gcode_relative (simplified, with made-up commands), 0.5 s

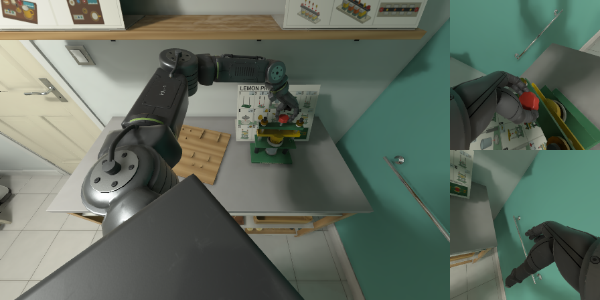R 519 -230 406, 0 0 -100, 100 0 0, 81, tips 13 -10 103, 18 89 104, 3 90 105, -11 90 102, -24 88 86. L 608 254 255, -1 2 -100, -68 73 2, 36, tips 15 -15 104, 20 -63 105, 5 -64 105, -8 -34 51, -17 -33 46. Base. Head 48 52. Camera 103 55 663, 41 46 -79, 74 -67 0

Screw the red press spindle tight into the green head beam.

T1 G91 G1 X0.4 Y-0.1 Z-0.2
T2 G91 G1 X1.5 Y-0.5 Z-0.6 A0.0 B0.3 C7.7 S39.0
T2 M100 (thumb) 2.7 13.1 2.3
T2 M100 (index) 0.7 -6.3 1.2
T2 M100 (middle) 0.3 -8.2 1.8
T2 M100 (little) -0.9 -0.1 -0.2
